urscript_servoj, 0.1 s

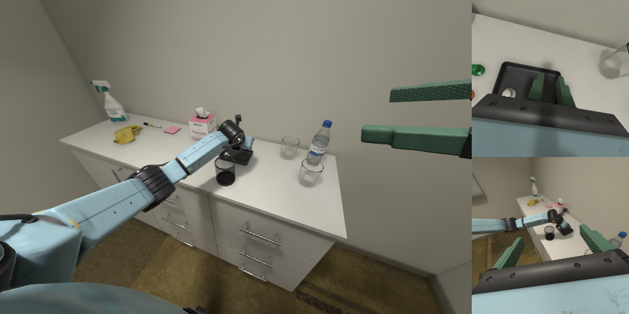R joints 60 43 -22 136 -96 69 8, 367 -82 411, 44 84 -31, 90 -40 18, 110. L joints 51 22 -40 70 -155 61 28, 694 228 74, 72 -2 -70, -2 -100 1, 25. Torso joints 250. Camera 101 32 495, 73 30 -62, 38 -93 0
servoj([1.0475, 0.7540, -0.3783, 2.3785, -1.6767, 1.2105, 0.1402]) # right
rq_move(0) # right
servoj([0.8889, 0.3882, -0.6903, 1.2274, -2.7138, 1.0716, 0.4822]) # left
rq_move(197) # left
set_torso([0.250])

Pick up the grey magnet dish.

servoj([1.0456, 0.7548, -0.3776, 2.3786, -1.6764, 1.2095, 0.1388]) # right
servoj([0.9347, 0.3711, -0.7882, 1.2181, -2.7144, 1.0967, 0.5828]) # left
